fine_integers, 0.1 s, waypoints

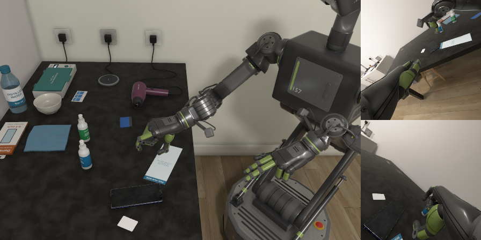R 633 -207 137, 48 -16 -86, 82 -27 50, 37, tips 15 11 113, 15 83 114, 6 44 74, -9 40 66, -22 39 59. L 397 100 126, 12 -8 -99, -92 37 -14, 30, tips 55 -104 74, 27 -143 97, 5 -154 102, -10 -38 59, -24 -37 55. Camera 1026 374 811, -53 -59 -61, -76 65 3
63284,-20678,13677,21739,15666,4207,3734,1509,1088,11283,1471,8282,11396,637,4363,7422,-949,3980,6561,-2169,3947,5898,39749,9987,12568,-17260,25551,-2090,2958,5512,-10386,7407,2697,-14310,9717,455,-15377,10162,-966,-3778,5851,-2355,-3694,5471

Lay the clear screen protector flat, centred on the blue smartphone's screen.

done
